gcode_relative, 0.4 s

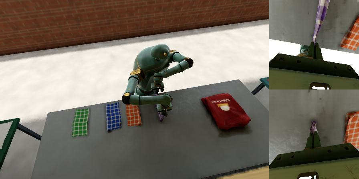R 514 -267 940, 0 -1 -100, -48 -88 1, 2. L 319 -158 944, 1 0 -100, -48 -88 -1, 2. Base. Camera 823 -749 1955, -52 35 -78, 60 80 -4

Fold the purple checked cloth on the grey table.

T1 G91 G1 X-5.4 Y-1.7 Z0.4 A0.2 B-0.3 C-0.2 S0.1
T2 G91 G1 X-4.0 Y0.2 Z0.1 A0.0 B0.0 C-0.5 S0.0
